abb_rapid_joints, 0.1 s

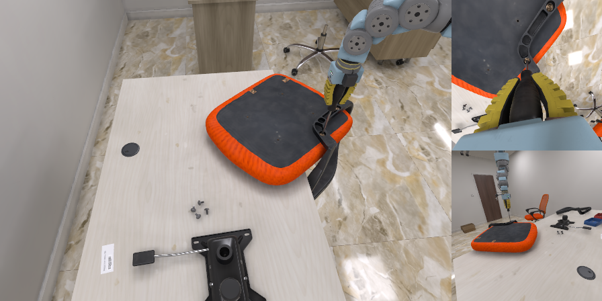R joints 24 24 -13 5 -8 -31 -118, 794 -66 247, 0 0 -100, -89 -46 0, 17. Torso joints 427. Base. Camera 839 695 854, 26 -57 -78, -92 -39 -2
MoveAbsJ [24.2,23.6,-12.6,5.0,-8.1,-30.7,-117.8], vmax, fine, tool0;
g_MoveTo 17.4;
Set_torso [427.3];
Set_base [0.0,0.0,0.0];

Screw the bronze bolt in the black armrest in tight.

MoveAbsJ [23.9,23.6,-12.4,5.0,-7.9,-30.7,-116.9], vmax, fine, tool0;
g_MoveTo 4.3;
Set_base [0.1,0.0,0.0];
